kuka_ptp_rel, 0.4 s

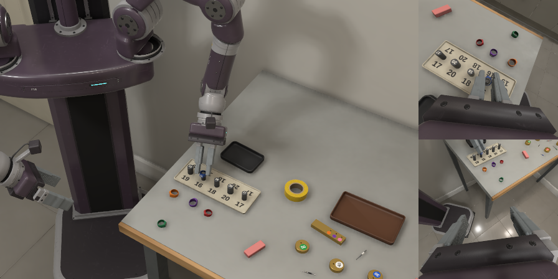R joints 0 49 6 107 63 49 10, 426 -37 145, -11 67 -73, 92 35 18, 94. L joints 59 29 63 100 114 45 -16, 311 322 43, 62 -22 -75, -34 -94 0, 18. Torso joints 811. Camera 1432 192 1283, -70 9 -71, 14 99 0

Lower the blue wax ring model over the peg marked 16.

L: PTP_REL {A1 -0.01, A2 3.46, A3 1.03, A4 -3.62, A5 0.82, A6 0.36, A7 -1.13}
L: GRIP(16.4)
